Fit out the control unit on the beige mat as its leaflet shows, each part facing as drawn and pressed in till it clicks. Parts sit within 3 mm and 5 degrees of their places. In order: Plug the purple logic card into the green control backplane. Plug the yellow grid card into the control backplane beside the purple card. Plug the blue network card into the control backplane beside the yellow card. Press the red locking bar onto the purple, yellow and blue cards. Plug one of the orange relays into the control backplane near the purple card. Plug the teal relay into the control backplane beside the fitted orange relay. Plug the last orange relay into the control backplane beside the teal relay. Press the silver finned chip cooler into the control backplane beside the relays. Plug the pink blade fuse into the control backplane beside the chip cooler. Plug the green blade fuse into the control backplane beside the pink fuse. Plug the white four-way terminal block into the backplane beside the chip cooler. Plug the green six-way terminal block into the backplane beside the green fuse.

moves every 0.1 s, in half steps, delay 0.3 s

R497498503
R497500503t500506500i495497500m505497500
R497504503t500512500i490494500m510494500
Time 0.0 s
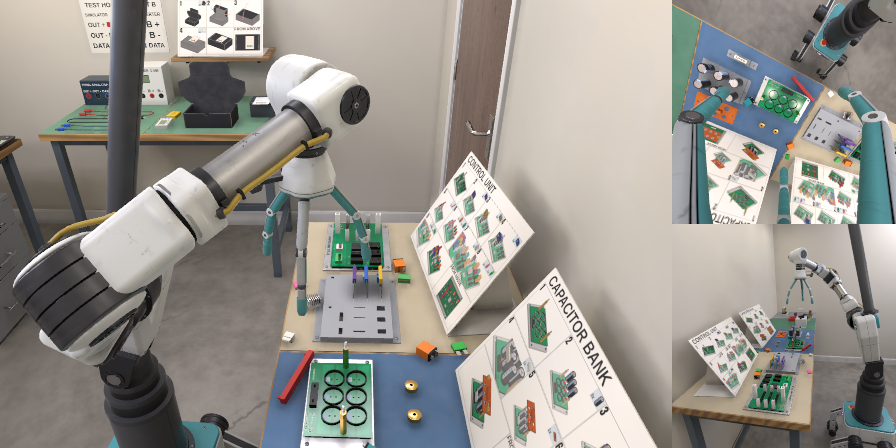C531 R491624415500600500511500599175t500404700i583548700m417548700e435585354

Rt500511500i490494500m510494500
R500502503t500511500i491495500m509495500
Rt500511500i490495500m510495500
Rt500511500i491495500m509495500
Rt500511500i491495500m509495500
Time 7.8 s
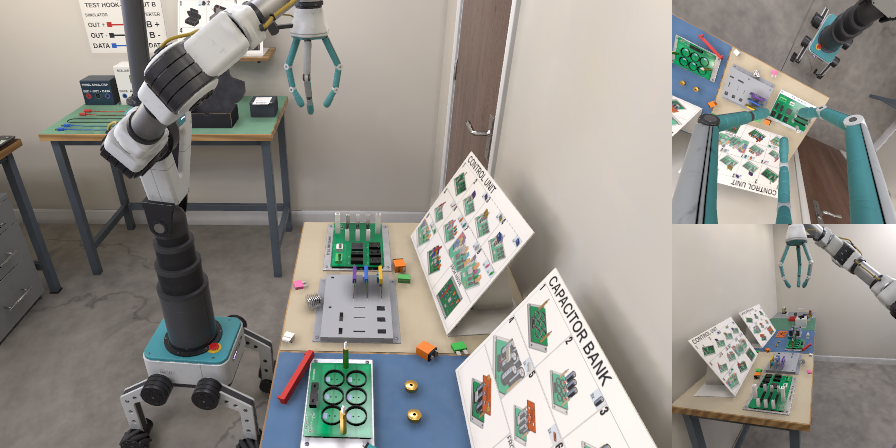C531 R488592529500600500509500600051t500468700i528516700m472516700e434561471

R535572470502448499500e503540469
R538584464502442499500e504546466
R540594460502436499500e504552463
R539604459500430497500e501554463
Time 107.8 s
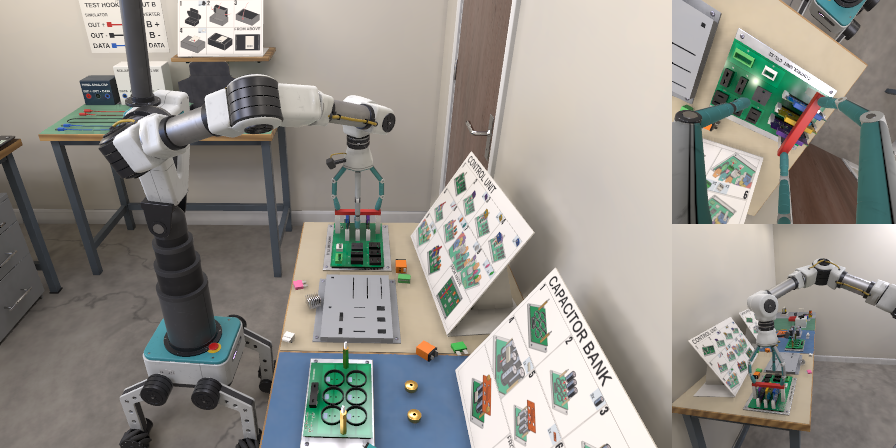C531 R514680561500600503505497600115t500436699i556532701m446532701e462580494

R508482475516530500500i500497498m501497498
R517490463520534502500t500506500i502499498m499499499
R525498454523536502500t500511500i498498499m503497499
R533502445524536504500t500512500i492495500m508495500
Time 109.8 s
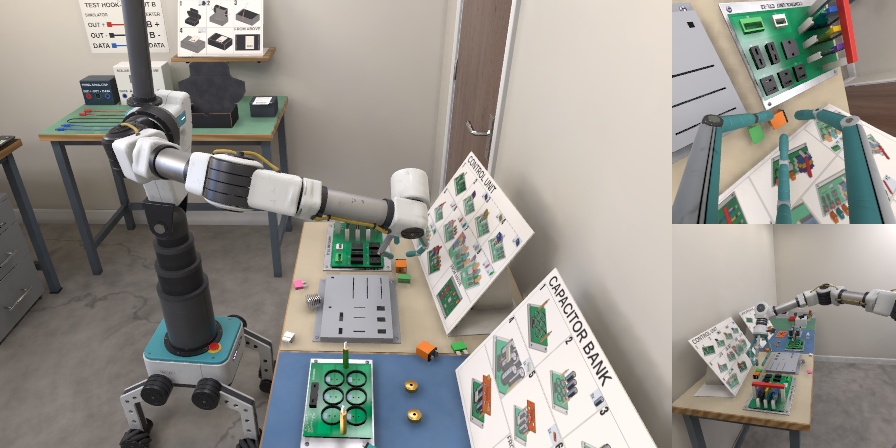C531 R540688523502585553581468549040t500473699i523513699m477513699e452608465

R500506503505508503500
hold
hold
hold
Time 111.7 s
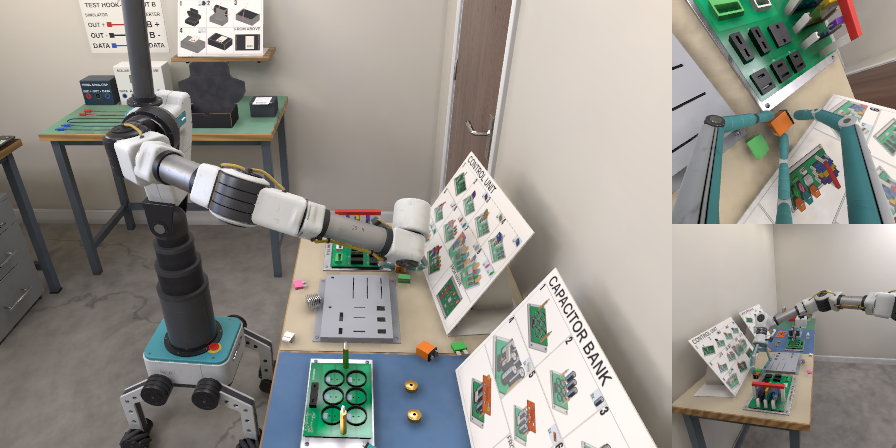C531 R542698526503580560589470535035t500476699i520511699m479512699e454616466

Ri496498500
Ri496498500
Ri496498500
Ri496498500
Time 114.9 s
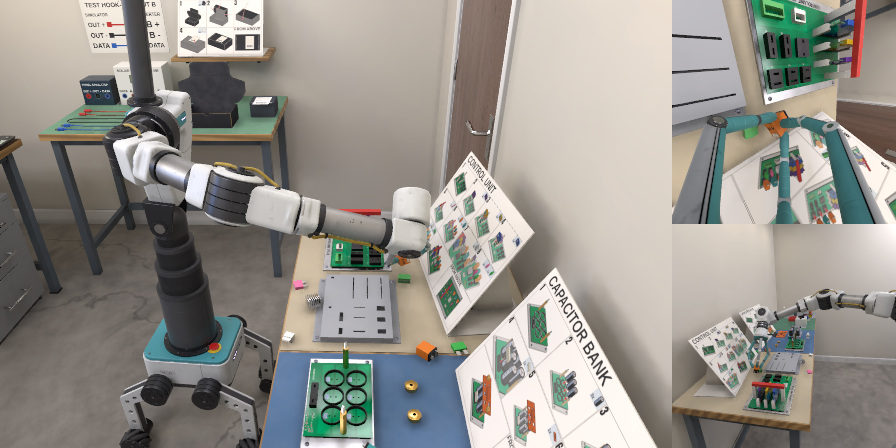C531 R541690522503579561554447566015t500480698i499500697m482511699e450615462

R481492454499444454500
R481492451499442454500
R478494448499442454500i499500500
R479496445499442454500
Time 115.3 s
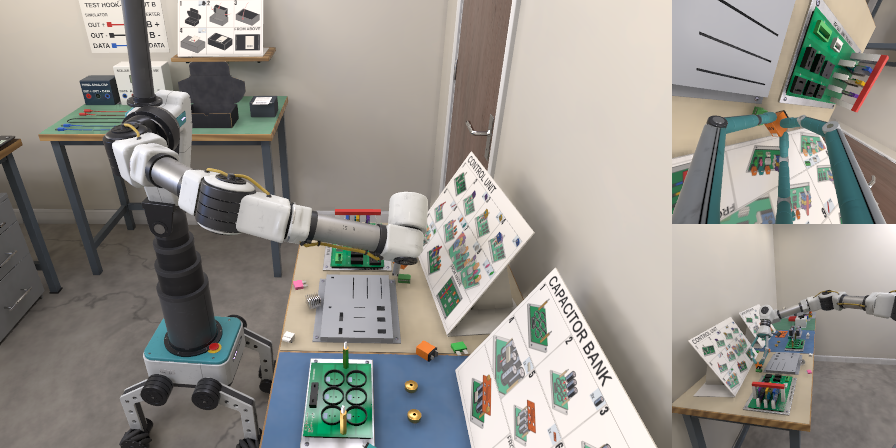C531 R538689516503579561518439577015t500480699i499500697m482511699e447617459

R478496444498442456500
R478496444499444454500
R478498444499442454500
R479500445499442454500t499512496m514485493
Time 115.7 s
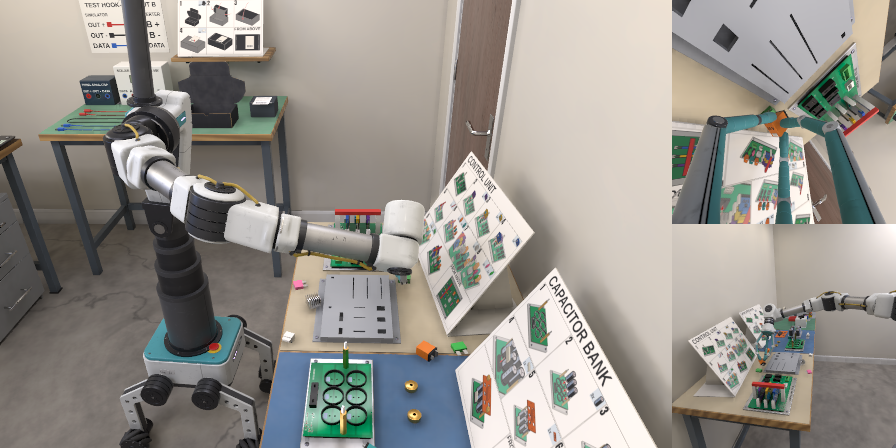C531 R535688507504578562475441577015t500480699i500500697m482511699e443619456

R479500445499442454500e488510492
R478502448499444454500
R480502450499444454500
R481502451499444454500
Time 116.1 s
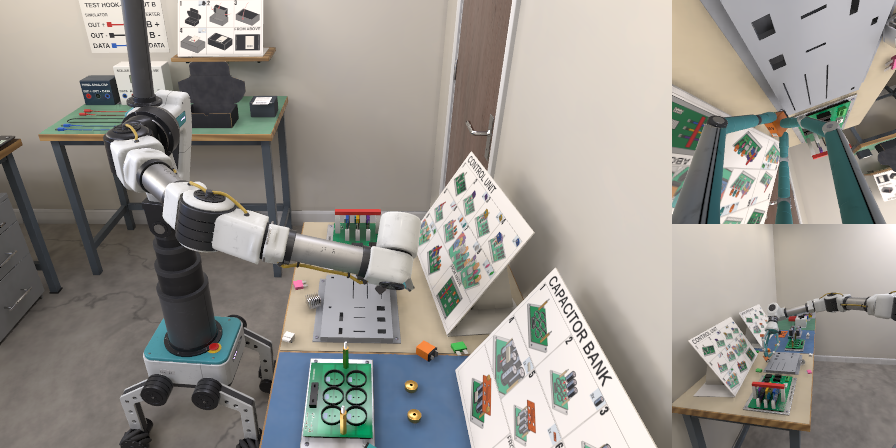C531 R531688496503578563432455559015t500480698i500500697m482511699e439621452

R482504455498442453500
R483504460498442453500
R484506464498442453500
R485506469501444453500
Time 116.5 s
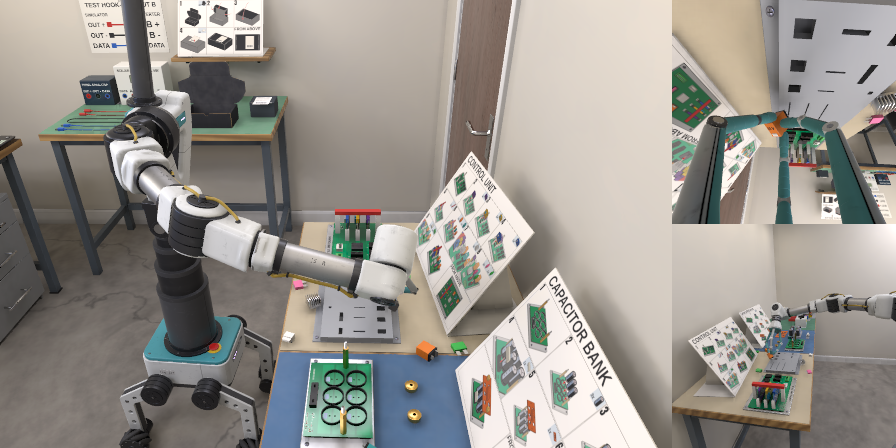C531 R529689488503577564410474536015t500480698i500500697m482511699e437622450

R487506474501444453500
R489508480499446454500
R493506488499450457500
R495506494498456463500
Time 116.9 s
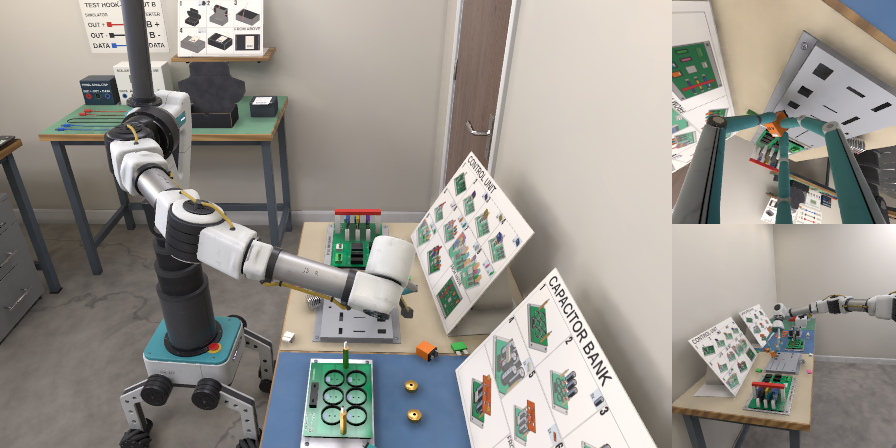C531 R526690481503577564400502503015t500480698i500500697m482511699e435625450

R496504498499468473500
R497502500
hold
hold
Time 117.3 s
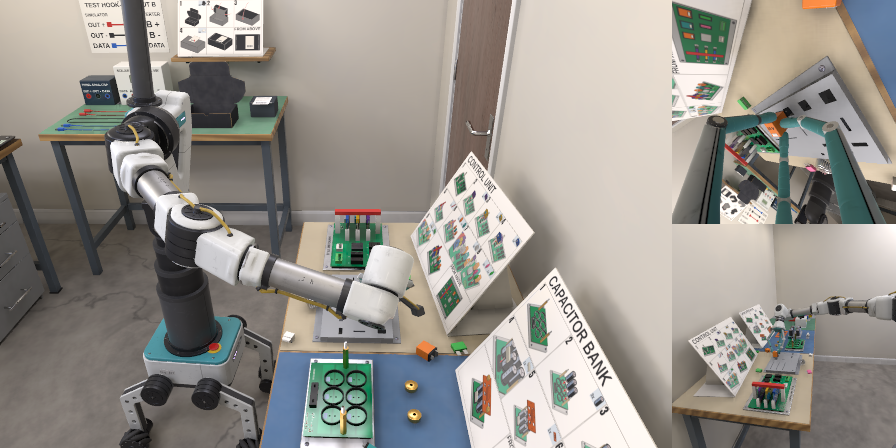C531 R525692477503576565407526473015t500480698i500500697m482511699e434627449

hold
R498496504500500500500
hold
hold
R497496503
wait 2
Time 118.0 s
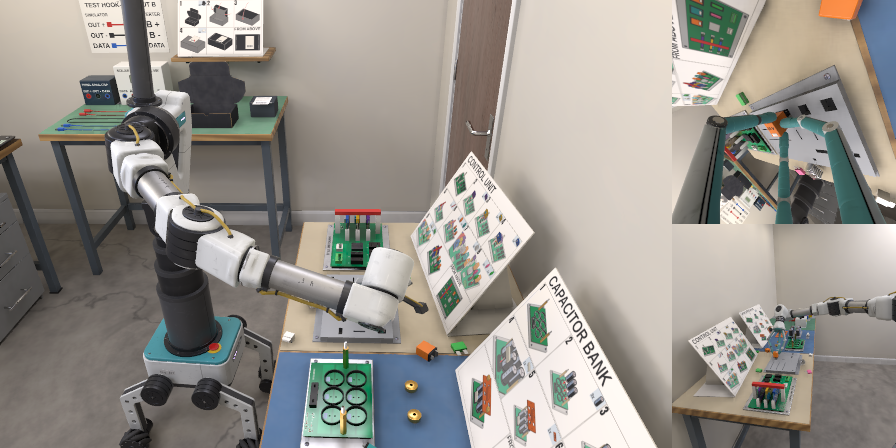C531 R525693477503576565412532466015t500480698i500500697m482511699e435627450

hold
hold
R495496504
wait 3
R498496507497498500500
R499498508493496498500
R499500508492496499500
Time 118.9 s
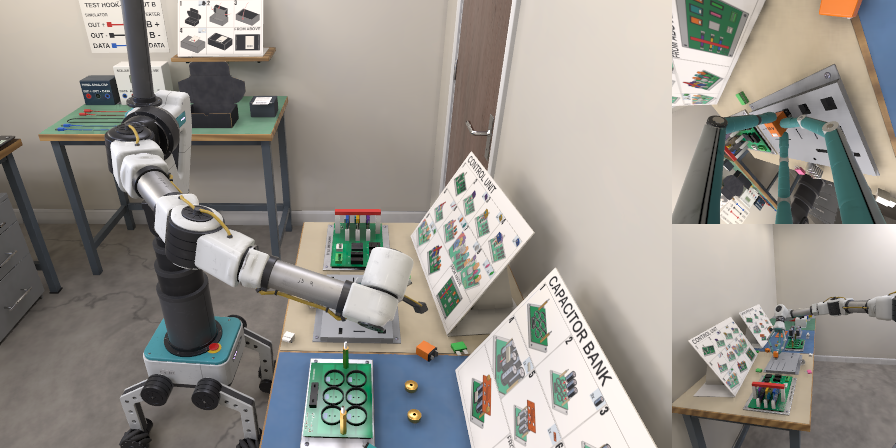C531 R525693477503576565412532466015t500480698i500500697m482511699e434627449

R499502506
R500502503
R500502503
R498504501
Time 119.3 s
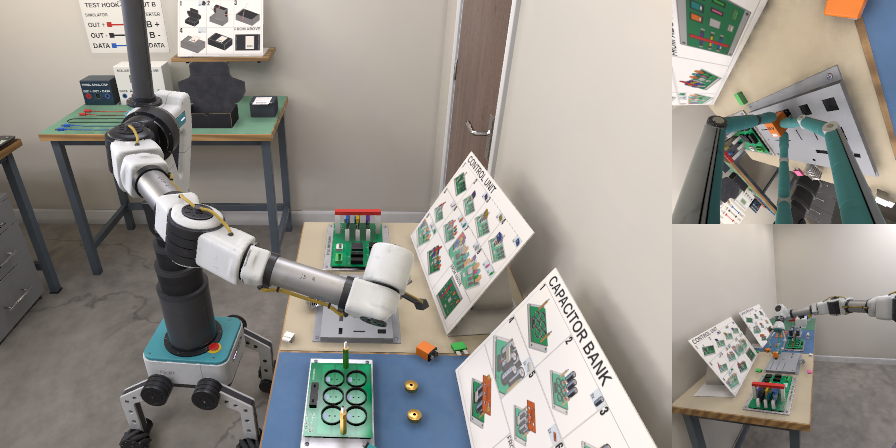C531 R525693478502578562412531464015t500480698i500500697m482511699e435626449

R497504503
hold
R497500503
hold
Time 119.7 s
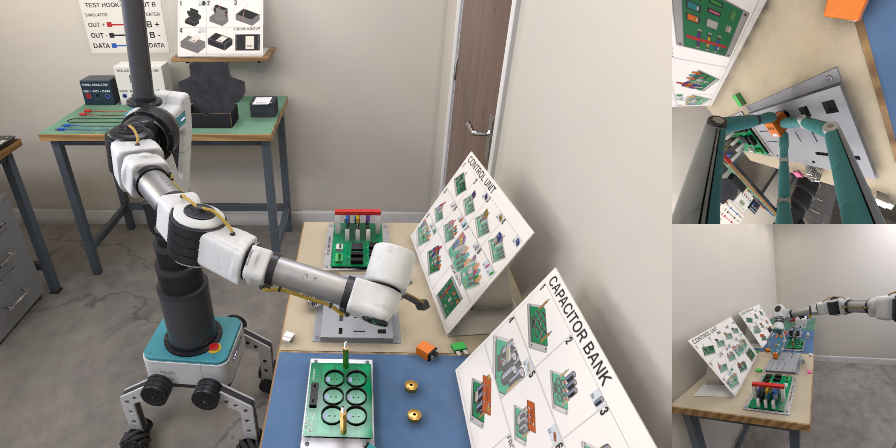C531 R525694478502579562412531463015t500480698i500500697m482511699e435627450

hold
R497500503t500506498i500499500m507492497
R497502503t500499500i500500501m500500501
R497502503i501501500m499500500
Rt500499500i502501500m499501500
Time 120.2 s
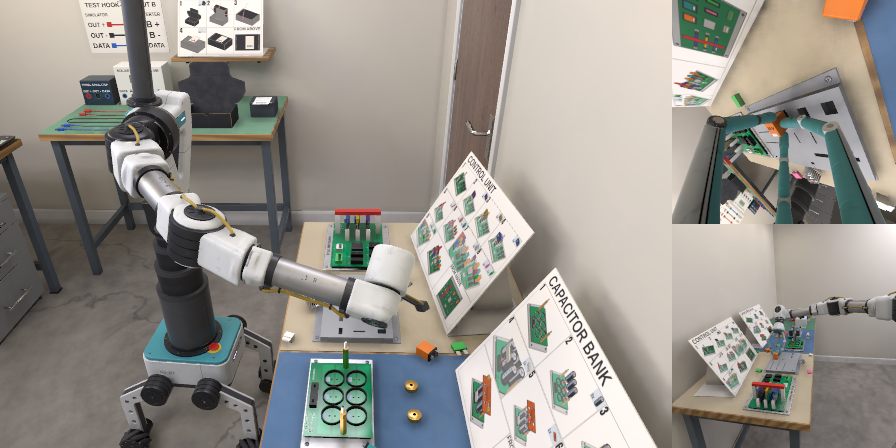C531 R525695478502579562412531463015t500480698i500500697m482511699e435627450

Rt500498500i503502500m499501499
Rt500497500i503502500m498501499
Rt500491500i512507501m493504500
Ri518511502
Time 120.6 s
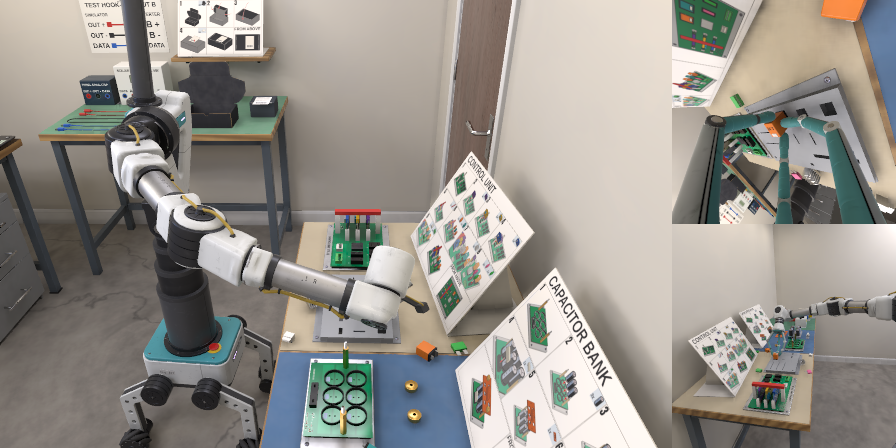C531 R525695478502579562412531463019t500478699i501501697m480512700e435627450

R497490503t500496501i519511502m496502501
R497470503t500501501m500499500
R497450503496496498500i507504500
R498444507485490494500e502460499
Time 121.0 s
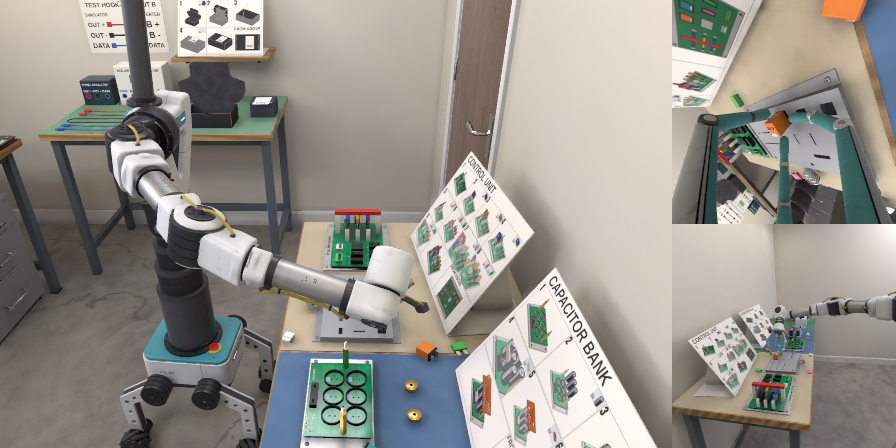C531 R525695478502579562412531463043t500469699i519511699m473516700e435627450

R496450514470480488500t500504500i497498500m503498500
R496458521459472484500t500505500m504498500
R496464527452468485500t500501500i500499500m501500500
R497472528449464485500t500503499i497498499m504498499
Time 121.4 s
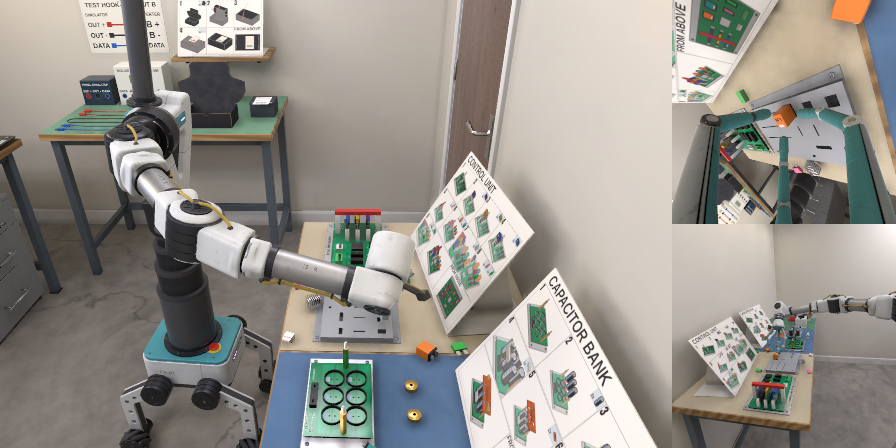C531 R525689478501581558414531459046t500471700i525515699m474515699e435624449

R497480531447462489500t500501500i499499500m502499500
R495488529448462490500
R496494527451464493500
R498500520458468496500
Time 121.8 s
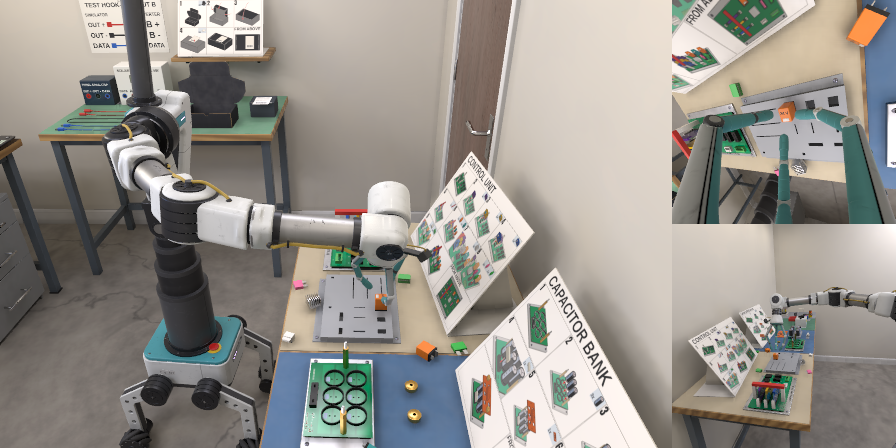C531 R525684480501594533427523436037t500475699i522512699m478512699e434614449

R499502514466476499500
R498502507480486501500
hold
hold
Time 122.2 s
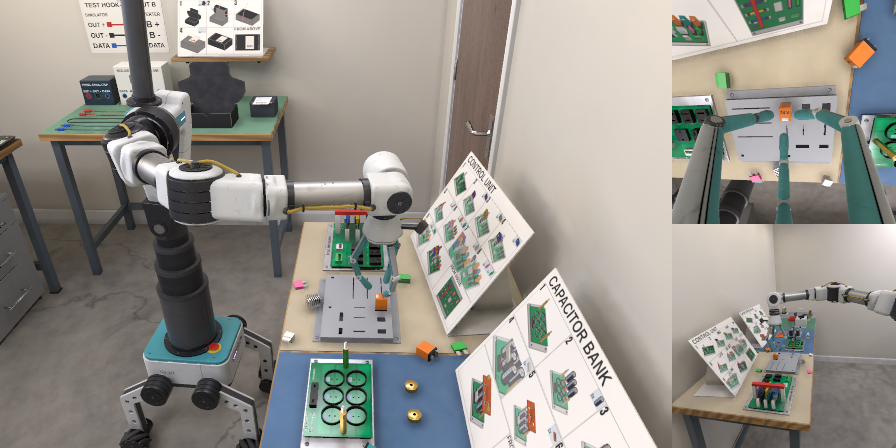C531 R525684482500600506443505418036t500475700i522512699m479512699e438607452

hold
hold
hold
hold
